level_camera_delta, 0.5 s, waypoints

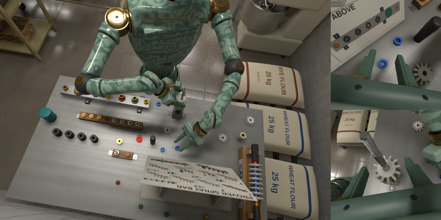R 125 829 438, 70 71 9, 13 0 -99, 70. L 130 967 252, -61 70 -37, -51 1 86, 38. Base. Camera 1029, 6 91 41, 100 -6 0

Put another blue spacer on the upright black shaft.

R405478487501500500500 L502539501 B500500500
